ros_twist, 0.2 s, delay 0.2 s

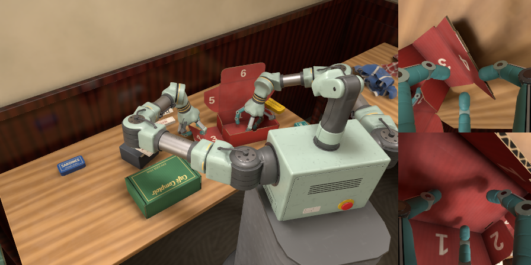R 531 37 810, -2 26 -96, -19 95 26, 76, tips 0 -47 147, 39 22 147, -39 23 146. L 510 270 840, 5 -35 -93, -12 93 -35, 45, tips 0 30 130, 27 -16 132, -27 -16 132. Base. Camera -541 458 1796, 73 -14 -67, -18 -98 0

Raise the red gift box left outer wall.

right_twist: {linear: {x: 0.000, y: -0.003, z: 0.000}, angular: {x: 0.00, y: 0.00, z: 0.00}}
right_gripper: {position: 0.078}
right_thumb: {thumb_x: 0.000, thumb_y: 0.005, thumb_z: 0.002}
right_index: {index_x: 0.000, index_y: 0.000, index_z: 0.000}
right_middle: {middle_x: 0.000, middle_y: 0.000, middle_z: 0.000}
left_twist: {linear: {x: 0.004, y: -0.016, z: 0.008}, angular: {x: -0.03, y: 0.00, z: 0.01}}
left_gripper: {position: 0.041}
left_thumb: {thumb_x: 0.000, thumb_y: 0.008, thumb_z: 0.010}
left_index: {index_x: 0.000, index_y: 0.000, index_z: 0.000}
left_middle: {middle_x: 0.000, middle_y: 0.000, middle_z: 0.000}
cmd_vel: {linear: {x: 0.000, y: -0.001}, angular: {z: 0.00}}
